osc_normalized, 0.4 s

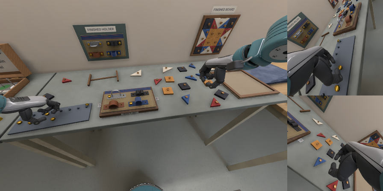R 473 -309 132, 0 0 -100, 100 0 0, 4, tips 18 33 107, 18 61 108, 6 44 74. L 486 348 25, 0 0 -100, -76 64 0, 11, tips 18 -28 106, 18 -66 108, 6 -43 74. Base. Head -9 46. Camera 206 -12 381, 69 -11 -72, -15 -99 0

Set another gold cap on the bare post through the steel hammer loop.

[0.000, 0.000, 0.000, 0.000, 0.000, 0.000, 0.92, 0.000, 0.000, 0.000, 0.000, 0.000, 0.000, 0.000, 0.000, 0.000, -0.009, -0.016, -0.113, 0.000, 0.000, 0.000, 0.77, 0.000, 0.000, 0.000, 0.000, 0.000, 0.000, 0.000, 0.000, 0.000, 0.000, 0.000, 0.000, 0.000, 0.000]
